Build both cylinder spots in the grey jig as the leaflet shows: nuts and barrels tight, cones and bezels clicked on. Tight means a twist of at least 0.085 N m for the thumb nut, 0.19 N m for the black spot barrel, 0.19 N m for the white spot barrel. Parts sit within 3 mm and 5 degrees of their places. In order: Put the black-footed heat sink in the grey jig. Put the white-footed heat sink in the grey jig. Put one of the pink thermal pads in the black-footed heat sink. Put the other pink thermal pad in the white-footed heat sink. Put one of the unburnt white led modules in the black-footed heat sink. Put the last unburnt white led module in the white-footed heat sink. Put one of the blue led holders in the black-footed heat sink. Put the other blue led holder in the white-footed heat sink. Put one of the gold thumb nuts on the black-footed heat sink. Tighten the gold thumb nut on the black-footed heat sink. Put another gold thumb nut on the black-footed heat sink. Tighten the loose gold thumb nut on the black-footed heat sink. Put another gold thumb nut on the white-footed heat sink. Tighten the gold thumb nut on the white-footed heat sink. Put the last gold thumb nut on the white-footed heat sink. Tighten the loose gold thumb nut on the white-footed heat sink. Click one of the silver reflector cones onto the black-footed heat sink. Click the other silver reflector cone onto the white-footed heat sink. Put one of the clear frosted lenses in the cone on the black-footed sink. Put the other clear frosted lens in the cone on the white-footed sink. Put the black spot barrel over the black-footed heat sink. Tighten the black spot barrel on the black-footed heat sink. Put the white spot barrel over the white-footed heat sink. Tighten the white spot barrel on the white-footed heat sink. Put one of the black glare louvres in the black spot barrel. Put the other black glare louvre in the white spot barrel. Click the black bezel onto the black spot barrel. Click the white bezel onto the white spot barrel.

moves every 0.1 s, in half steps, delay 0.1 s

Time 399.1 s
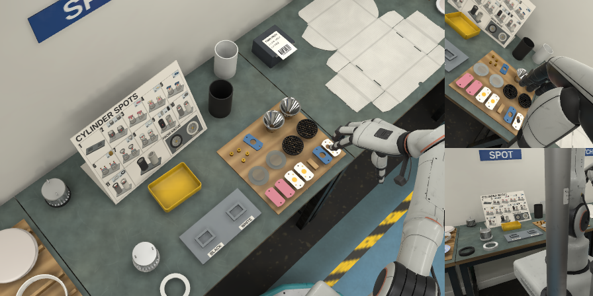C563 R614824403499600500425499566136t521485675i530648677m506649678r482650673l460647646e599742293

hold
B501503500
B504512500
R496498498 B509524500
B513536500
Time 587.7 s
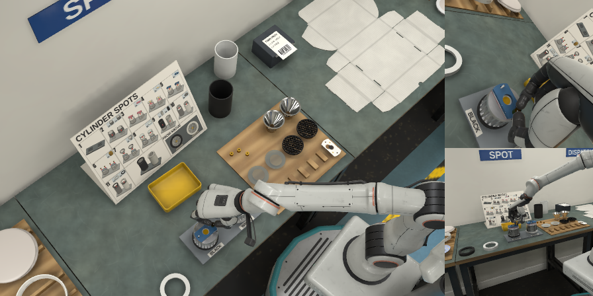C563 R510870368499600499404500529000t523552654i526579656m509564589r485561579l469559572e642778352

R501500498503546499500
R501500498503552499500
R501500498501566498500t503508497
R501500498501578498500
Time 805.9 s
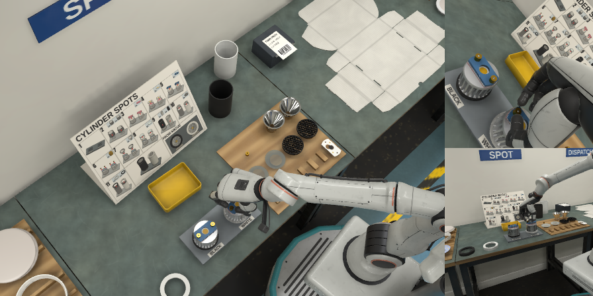C563 R525869381501600500407501536008t524546654i525587657m508561605r486557594l469555585e654779348

R499500502499458502500
R499498502497458501500
R499498502497458501500
R499498502497456501500
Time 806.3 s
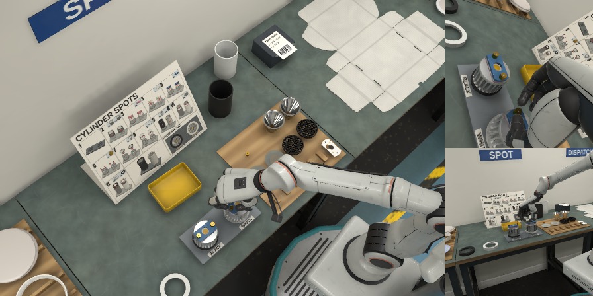C563 R525869381501600500400501505008t524546654i525587657m508561605r486557594l469555585e650778348

R499502502499460502500
R499504502499468502500
R500506500500478500500
hold
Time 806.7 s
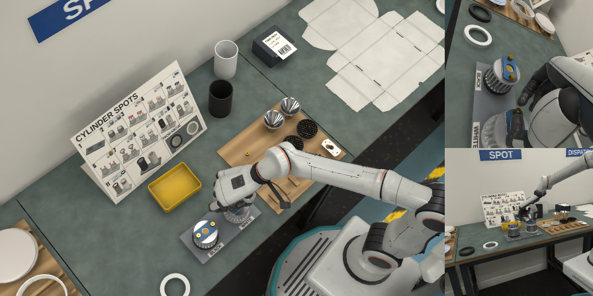C563 R524870381499600500403499475008t524546654i525587657m508561605r486557594l469555585e644778350

hold
hold
Rt500505500i500495500
hold
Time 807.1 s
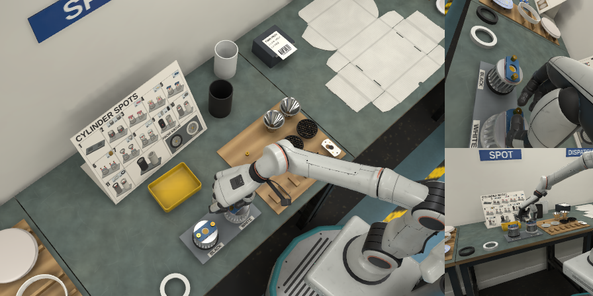C563 R524870381499600500404500471007t524546654i525587657m508561605r486557594l469555585e643778351

Ri501495500
Rt500503500i501494499
Rt500497500
Rt500499500i500499499
Rt501502499i501497498m500500499r500501498l501501499
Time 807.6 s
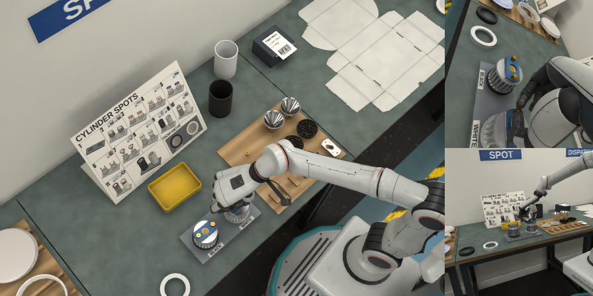C563 R524870381499600500404500471001t524549654i526581657m508561605r486557594l469555585e643778351

Rt501507497i501494496m500500496r500500496l501501496
Rt501508497i501491496m501500495r500500496
Rt501507497m501500495r500500496l501501496
Rt501508497m500500496r500500496l501501496
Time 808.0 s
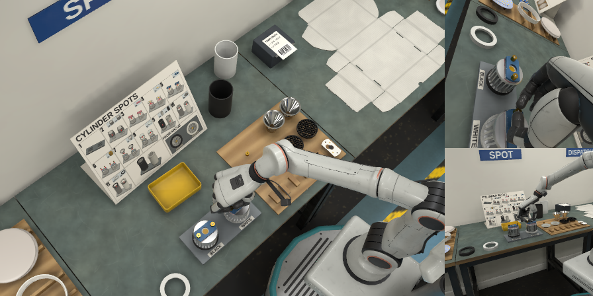C563 R524870381500600500404500471000t524551654i526580656m509562600r486557590l470556581e643778351

Rm500500496r500501496
Rm500500496r500501496l500501497
Rm500500496r500501496l500501497
Ri502492496m500500496r500501496l500501497
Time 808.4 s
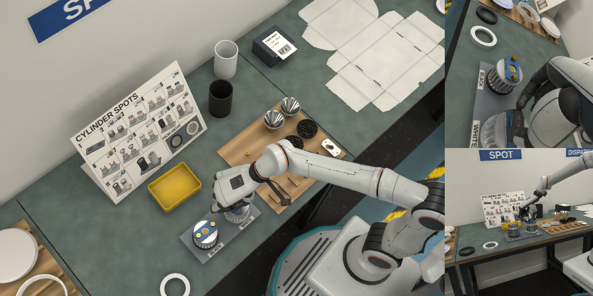C563 R524870381500600500404500471000t524551654i526580656m509562595r486558585l470558576e643778351

R504500502500510500500m500501496r500501496l500501497
R504500502500530500500
R504500500500544500500i501492496m500502498r499502498l500501498
R504500500499548502500
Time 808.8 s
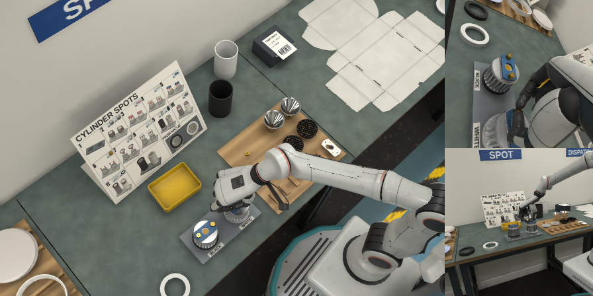C563 R524870382500600500401500486000t524552654i527580656m509563590r486559580l469559573e645778350

R504500500499544502500
R504500500502540501500
R504500502502540501500
R504500500502540501500
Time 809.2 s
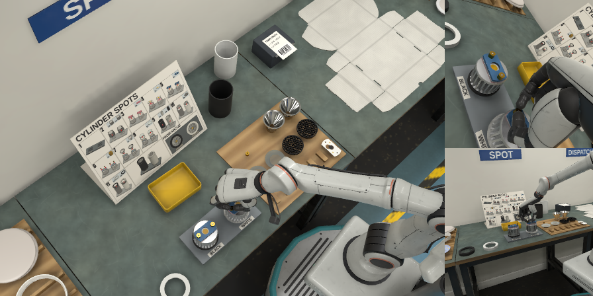C563 R525870382500600499402500519000t524552654i526579656m509564589r486560580l469560572e652778348

R503500499502542501500
R503500499500542500500
R502500501500542500500
R502500501501542498500
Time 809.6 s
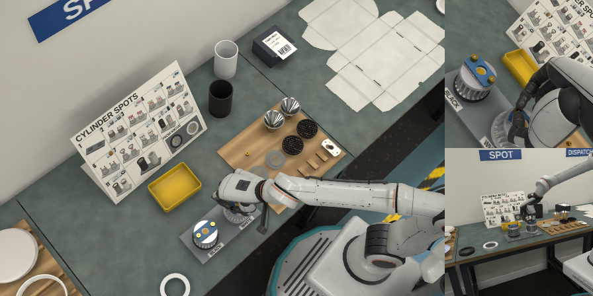C563 R525870382499600499413500550000t523552654i526579656m509564589r486560580l469560572e654779349

R503500499501550498500
R503500499503560499500
R503500499503568499500
R501500498501578498500
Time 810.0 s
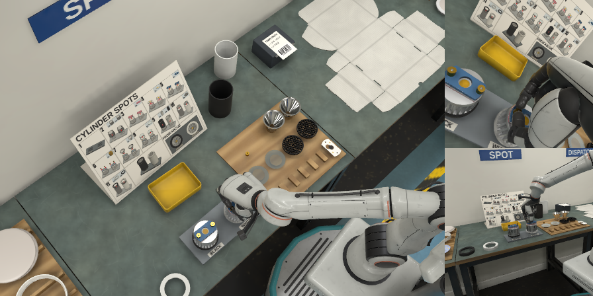C563 R525870382499600499441500581000t524552654i526579656m509564589r486560580l469560572e651778351

R501500498499582497500
R501500498500584496500
R501500498500584496500
R499500497499586497500
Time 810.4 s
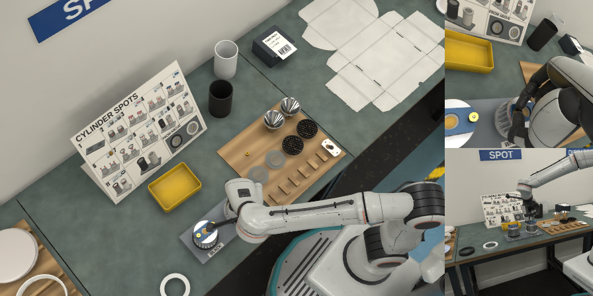C563 R526870381498600500499500600000t524551654i526579656m509564589r486560580l469560572e635778351

R499500497499586497500
R501500498500586496500
R501502498499572497500
R501502498499538497500
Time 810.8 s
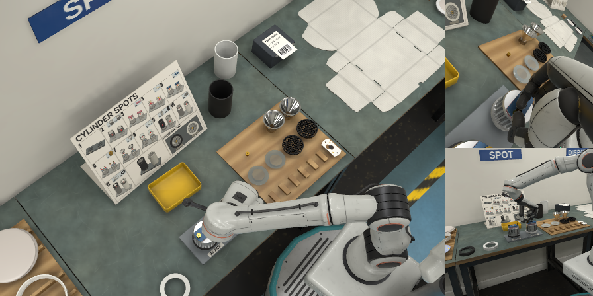C563 R525870380498600501559500581000t524552654i526579656m509564589r486560580l469560572e614782351

Rt502505498i501495498
Rt500501500i500499500
Rt500499500i500501500
Rt500498500i500502500
Rt500497500i500502500
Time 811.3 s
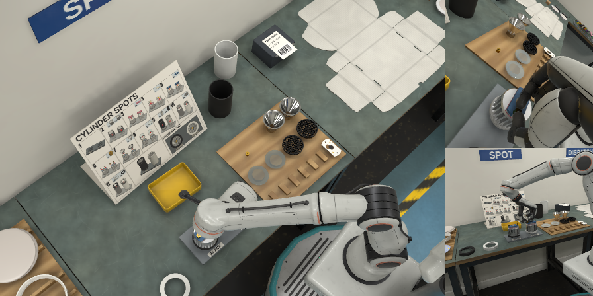C563 R525870380499600500567500574000t523551654i526580657m509564589r486560580l469560572e608784352

Rt500497500i500502500
Rt500496500i499505499m500499505r500499502l501498503
R502498501t501498501i499506500m500499508r500499505l500498505
Ri499504501m500500508r500499505l501497508
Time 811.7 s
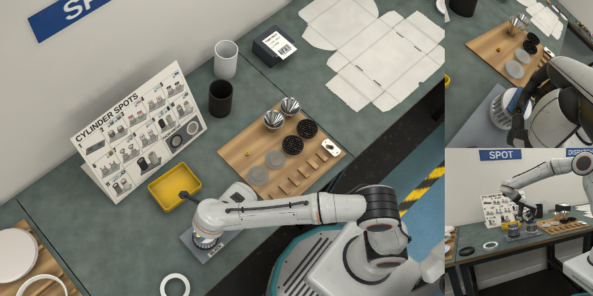C563 R525871380500600500567500574005t523547654i526584656m509564591r486560580l469559573e608784352

Ri500501501m499500508r500498509
Ri500499500m499499507l500500504
Rm500500503r500499506l500500502
Rm500500503l501500502
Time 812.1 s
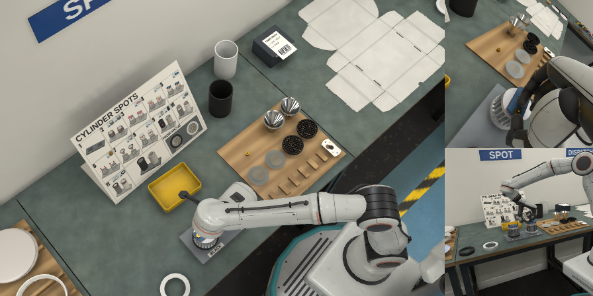C563 R525870380500600500567500574008t524546655i525588657m509562602r486557590l469556581e608784352

Rr500500502l501499503
hold
R502496501500494500500m500500501
R502492501498480499500
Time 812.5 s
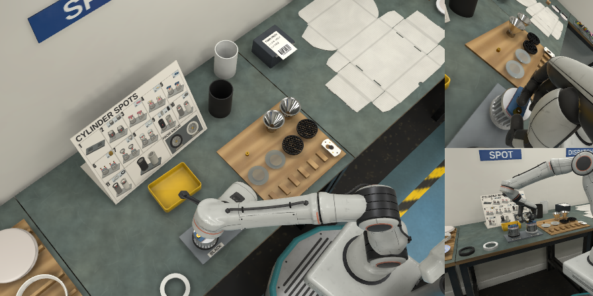C563 R525870380500600500566500575007t524546655i525587657m509562605r486557593l470555584e608784352

R504490502498460499500
R504494502499436502500
R503496504499420502500
R503496504499414502500
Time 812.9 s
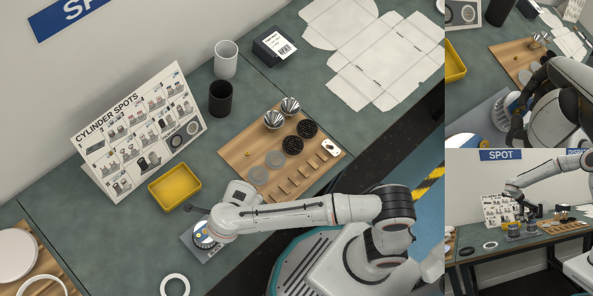C563 R525870380501600499534501594007t524546655i525587657m509562605r486557594l470555584e617781351

R504496502501412503500
R504496502500412504500
R501496503500414504500
R500496504500414504500
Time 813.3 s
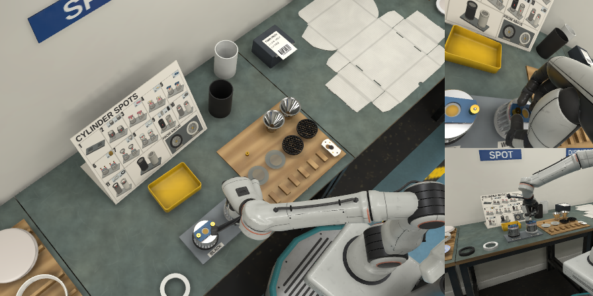C563 R525869381501600499468502595007t524546655i525587657m509562605r486557594l470555584e637778352

R501496503498420504500
R503496504498436504500
R501498503500448504500
R501498503500452504500
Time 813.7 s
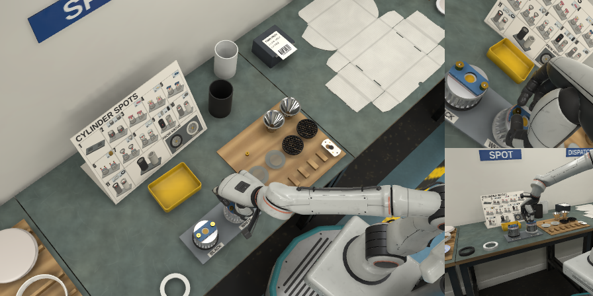C563 R525869381502600499423502564007t524546655i525587657m509562605r486557594l470555584e651778350

R501496503498454504500
R501498503498458504500
R501498503499460502500
R501498503499460502500
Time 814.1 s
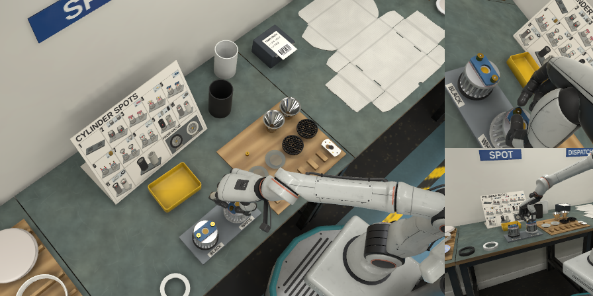C563 R525869381501600500406501533007t524546655i525587657m509562605r486557594l470555584e654779348

R498498504499460502500
R498500504497460501500
R499500502497458501500
R499498502497456501500
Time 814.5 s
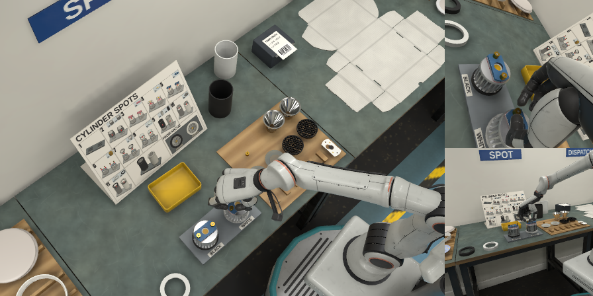C563 R524869381501600500400501502007t524546655i525587657m509562605r486557594l470555584e650778348

R502500501497460501500
R499504502499466502500
R500506500499476502500
R500502500500488500500
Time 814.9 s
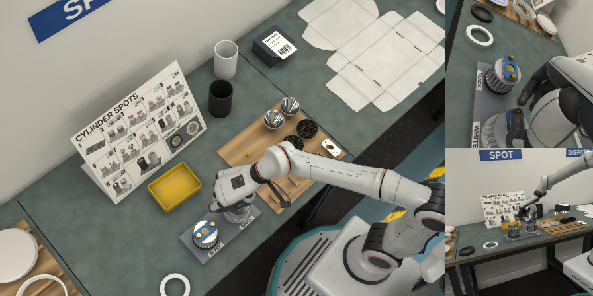C563 R524870381499600500404499474007t524546655i525587657m509562605r486557594l470555584e645778350

R502500501
hold
Rt500504500i500495500
Rt500505500
Ri501495500
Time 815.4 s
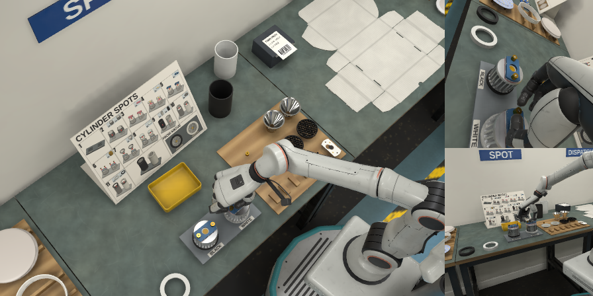C563 R524870381500600500404500471006t524547655i525586657m509562605r486557594l470555584e643778351

Rt500503500i501495500
Rt500498500i500498500
Rt500501498i500497498
Rt501505497i501494496m500500496r500501496l501501497
Rt501508496i501492495r500500496l501501496
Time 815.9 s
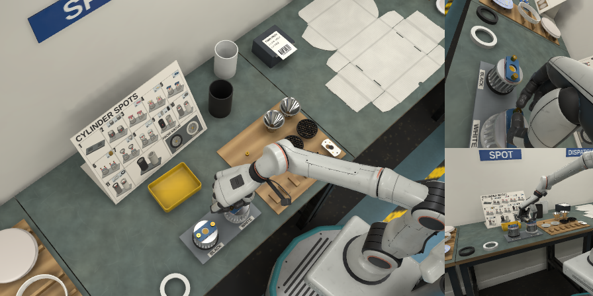C563 R524870381500600500404500471001t524550655i526582657m509562605r486557594l470555584e643778351

Rm500500495r500500496
Rt501508497i502492497m500500495r500500496l501501497
Rr500500496l501501497
Rm500500496r500501496l500501497
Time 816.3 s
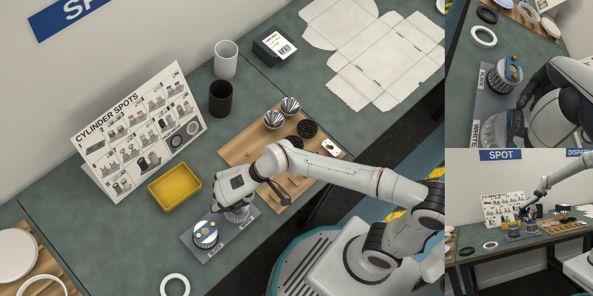C563 R524870381500600500404500471000t525551654i526580656m509562599r486557588l470557580e643778351

Ri501492496m500500496r500501496l500501497
R502500501499508502500
R504500500499526502500m500500496r500501496l500501497
R504500500500542500500
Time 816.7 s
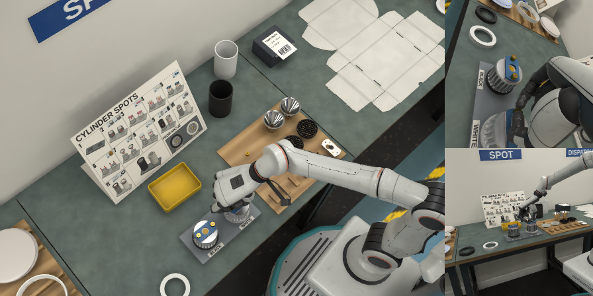C563 R524870382499600500404499473000t524552654i526580656m509562594r486558584l470558576e644778351

R504500500500548500500m500501497r499501497l500501497
R504500500500546500500
R504500500502542501500m500501498r499502499
R503500499502540501500
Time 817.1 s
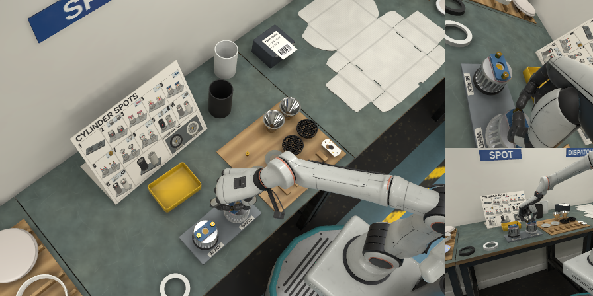C563 R525870381500600499400500507000t524552654i526580656m509563590r486559580l469559572e650778348

R503500499502538501500
R503500499500540500500
R503500499500542500500
R503500499502542501500
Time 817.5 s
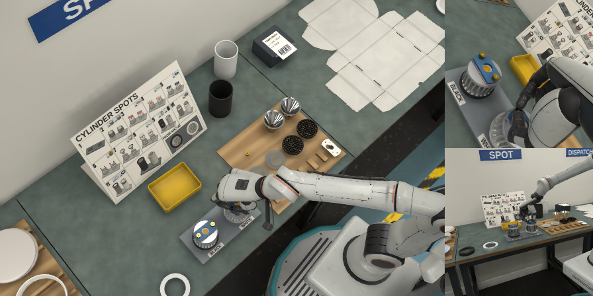C563 R525870382500600499407500537000t524552654i526580656m509564589r485560580l469560572e654779348

R503500499503542499500
R503500499501548498500
R500500500501558498500
R500500500501568498500
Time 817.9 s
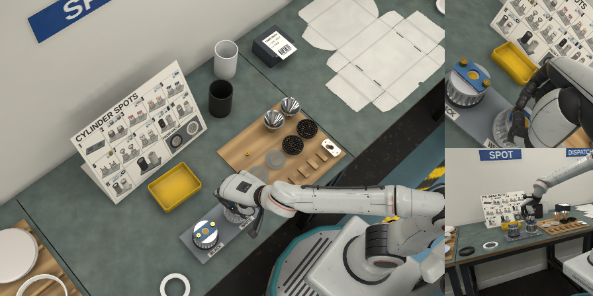C563 R525870382499600499425500566000t524552654i526580656m509564589r485560580l469560572e653778350

R501500498501576498500
R501500498501582498500
R501500498502586496500
R501500498502586496500
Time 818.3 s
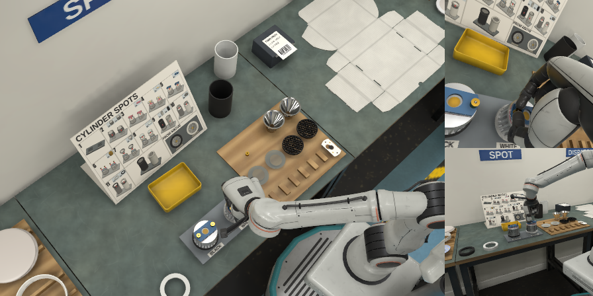C563 R526870381498600499472500596000t524552654i526580656m509564589r485560580l469560572e641778352

R501500498499584497500t503509497r500501499
R499500497499584497500
R498500499500584496500
R499502497499576497500
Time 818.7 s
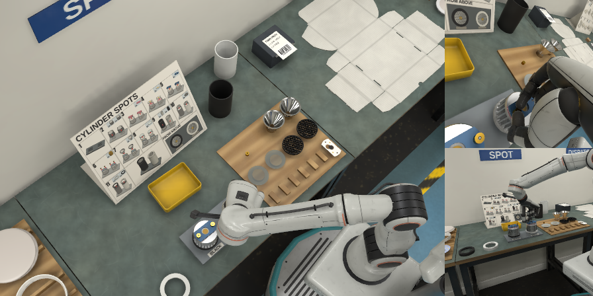C563 R526870380498600500536501593000t524552654i526580656m509564589r486561579l469560572e620780351

R501502498499544497500
R502502501499514497500t502506497i501494497
Rt500502499i500498499
R502500501498500499500t500499500i500501500
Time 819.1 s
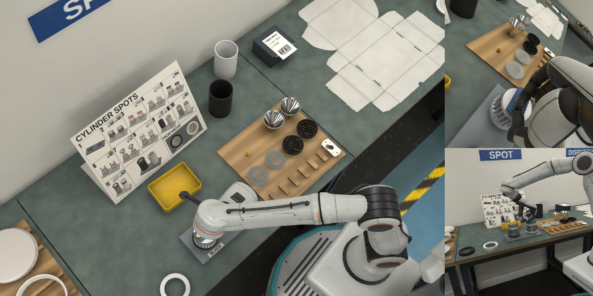C563 R525870380499600501567500574000t524552654i526580656m509564589r486561579l469560572e609784352

Rt500498500i500501500
R503500499t500498500i500502500
Rt500497500i500502500
Rt500495500i499505500m500499503r500499502l500499502
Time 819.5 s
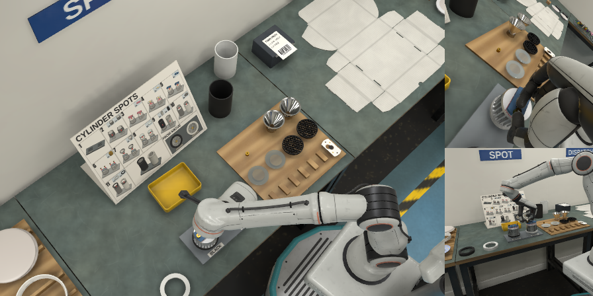C563 R525870380499600500567500574001t524550654i526582657m509564589r486561579l469560572e608784352

Rt500497500i499505499m500499508r500498506l501498505
Ri499503500m500500510r500498505l502496506
Rm500500509r500498509l501498507
Rm500499507
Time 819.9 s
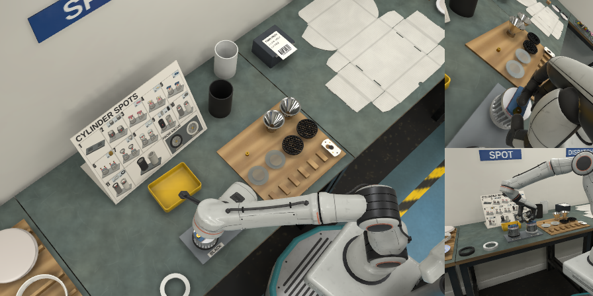C563 R525870380499600500567500574007t524546654i525587656m509562596r486559584l469557577e608784352

Rm500499505r500499506l500500504
Rm500500503r500500503
Rm500500502r500500502l500500502
Rl501500502
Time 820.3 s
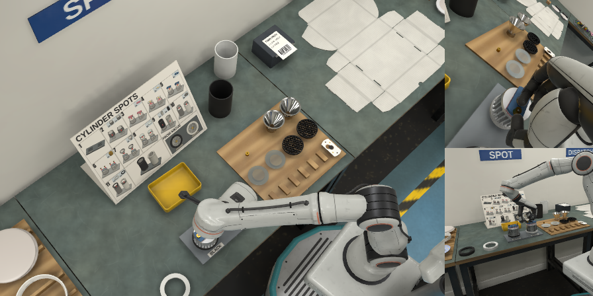C563 R525870380499600500567500574007t524546654i525588657m509562604r486557593l469556583e608784352

R502498501500496500500r500500501
R504494502498484499500
R504490502498466499500
R503492504500440500500
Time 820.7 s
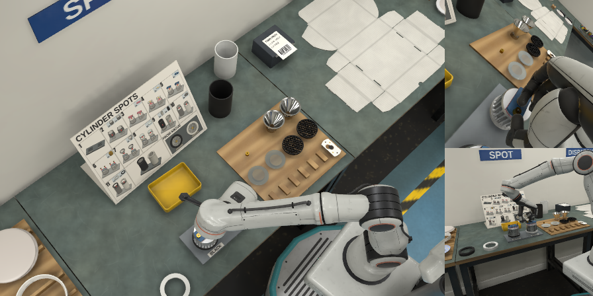C563 R525870380500600499560501580007t524547654i525588657m509561605r486557594l470556584e610784352

R503496504499422502500
R503496504499414502500
R504496502501412503500
R502496501501412503500
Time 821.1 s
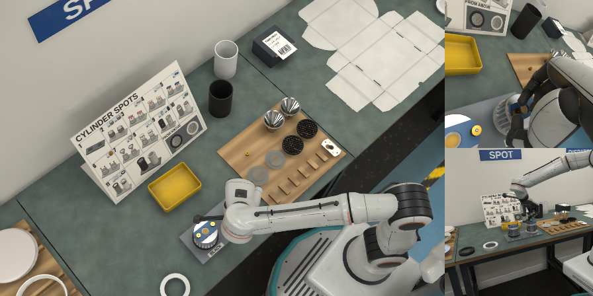C563 R525869381501600499505501600007t524547654i525588657m509561605r486557594l470556584e626779351

R501496503500414504500
R503496504498416504500
R503498504498420504500
R501498503500432504500
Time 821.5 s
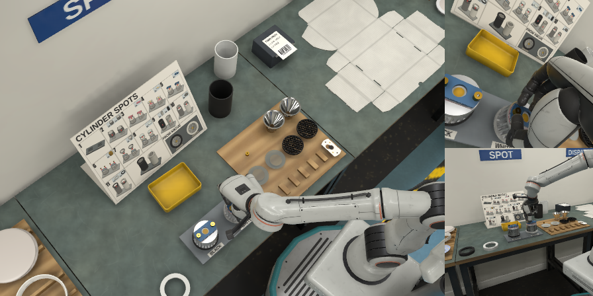C563 R525870381502600499443502582007t524547654i525588657m509561605r486557594l470556584e645778352

R501496503500446504500
R501496503498452504500
R501496503498454504500
R500498504498458504500
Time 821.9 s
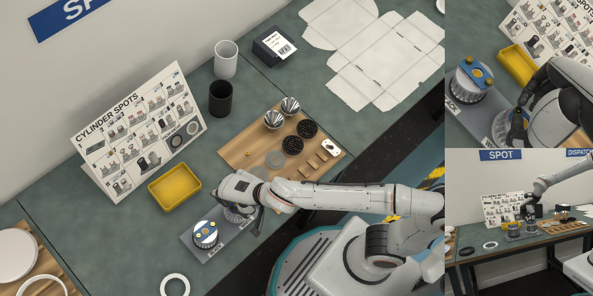C563 R525869381502600499414502551007t524547654i525588657m509561605r486557594l470556584e653778350

R500498504498460504500
R501498503499460502500
R501498503499460502500
R501500503499458502500
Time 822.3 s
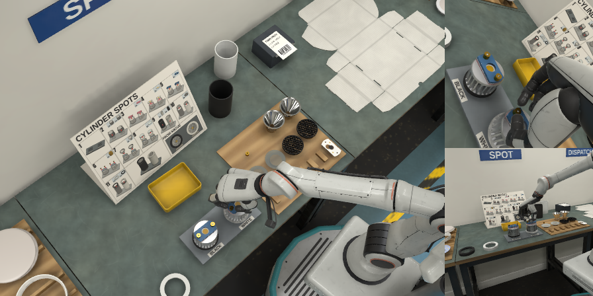C563 R525869381501600500402501521007t524547654i525588657m509561605r486557594l470556584e653778348

R499500502497458501500
R499498502497456501500
R499498502497458501500
R499502502497464501500
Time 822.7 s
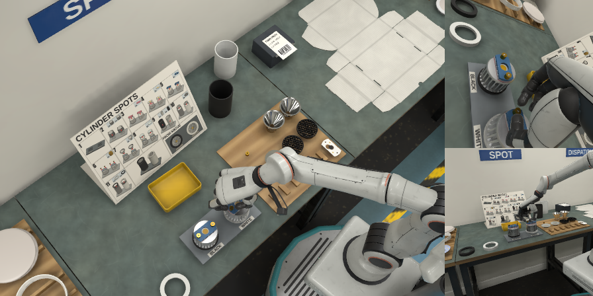C563 R524869381500600500401500488007t524547654i525588657m509561605r486557594l470556584e648778349

R500506500499472502500
R500504500500484500500
hold
hold
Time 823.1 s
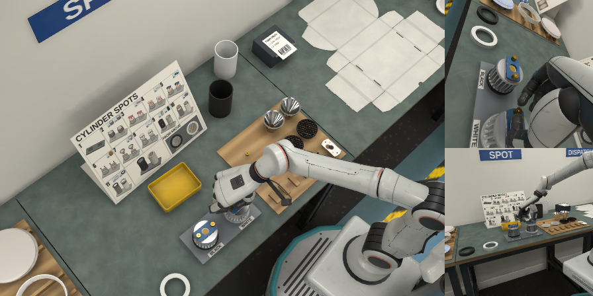C563 R524870381500600500405500470007t524547654i525588657m509561605r486557594l470556584e643778351

Rt500502500i500497500
Rt501505500i501495500
Ri501495500
Ri501495500
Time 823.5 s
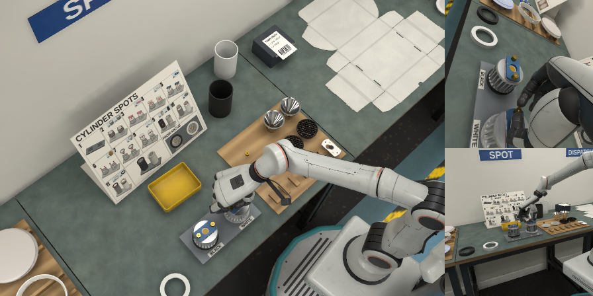C563 R524870381500600500404500471002t525550654i526584657m509561605r486557594l470556584e643778351

Rt499498500i500495500
Rt500500499i500497498
Rt501506497i501493496m500501497r500500497l500500497
Rt502513494i502489493m500500495r500500496
Rt502514494i503488493r500500496l501501496
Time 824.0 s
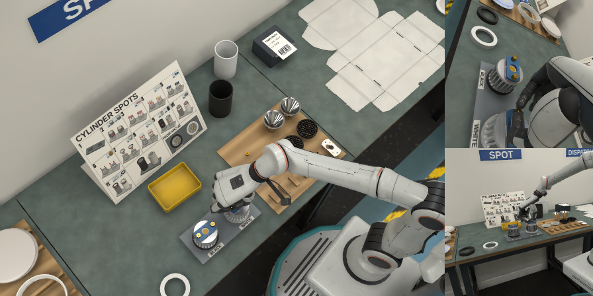C563 R524870381500600500404500471000t525550654i526580656m509562604r486557593l470556584e643778351

Rt501514494i502487493m500500495r500500496l501501496
Rm500500496r500500496
Rm500500496r500501496l500501497
Rm500500496r500501496l500501497
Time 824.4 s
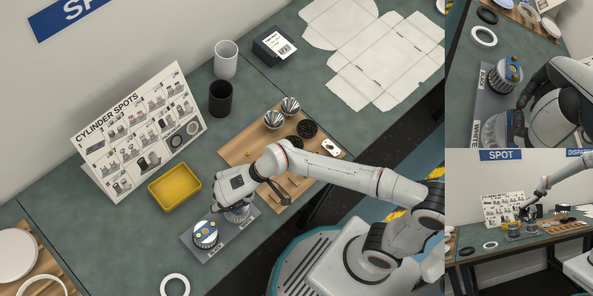C563 R524870381500600500404500471000t524552654i526580656m509562597r486557587l470557578e643778351

R502500501499504502500t502510496i502491496m500500496r500501496l500501497
R502500501499520502500t502505498i501495498m500500496r499501496l500501497
R504500502500538500500t502506498i501494498m500501496r499501496l500501497
R504500502500548500500t502508497i501492497r500501497
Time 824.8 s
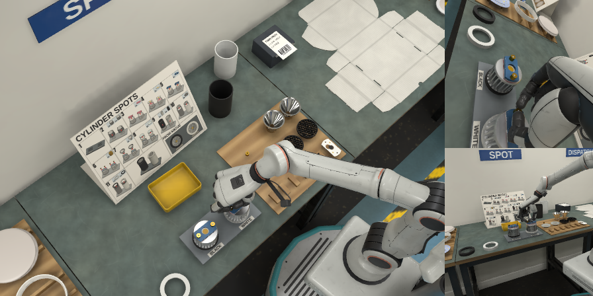C563 R524870381499600500403499477000t524552654i526580656m510562592r486558582l469558574e645778350

R504500502500548500500t502509496i501491496m500502498r500502498l500501499
R504500500502542501500t502511495i502490494
R504500500502540501500t503512494i503488493r499502499
R503500499502540501500t503513494i503487493
